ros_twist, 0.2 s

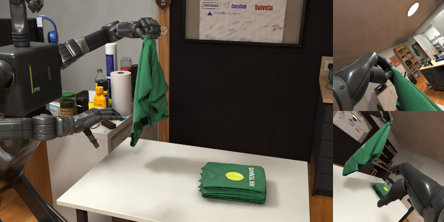R 452 -184 1062, 41 58 -71, 41 58 71, 96, tips 15 -12 123, 21 106 124, 4 106 125, -13 107 122, -28 104 102. L 494 122 1335, 59 -62 -51, -35 37 -86, 0, tips 16 -45 122, 21 -59 126, 4 -57 125, -12 -52 122, -27 -55 109. Base. Camera 1019 -1234 1531, -30 90 -32, 95 32 0

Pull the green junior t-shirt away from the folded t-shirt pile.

right_twist: {linear: {x: 0.000, y: 0.000, z: 0.000}, angular: {x: 0.00, y: 0.00, z: 0.00}}
right_gripper: {position: 0.096}
right_thumb: {thumb_x: 0.000, thumb_y: 0.000, thumb_z: 0.000}
right_index: {index_x: 0.000, index_y: 0.000, index_z: 0.000}
right_middle: {middle_x: 0.000, middle_y: 0.000, middle_z: 0.000}
right_ring: {ring_x: 0.000, ring_y: 0.000, ring_z: 0.000}
right_little: {little_x: 0.000, little_y: 0.000, little_z: 0.000}
left_twist: {linear: {x: 0.000, y: -0.007, z: 0.100}, angular: {x: -0.03, y: -0.03, z: 0.11}}
left_gripper: {position: 0.000}
left_thumb: {thumb_x: 0.000, thumb_y: 0.000, thumb_z: 0.000}
left_index: {index_x: 0.000, index_y: 0.000, index_z: 0.000}
left_middle: {middle_x: 0.000, middle_y: 0.000, middle_z: 0.000}
left_ring: {ring_x: 0.000, ring_y: 0.000, ring_z: 0.000}
left_little: {little_x: 0.000, little_y: 0.000, little_z: 0.000}
cmd_vel: {linear: {x: 0.000, y: 0.000}, angular: {z: 0.00}}
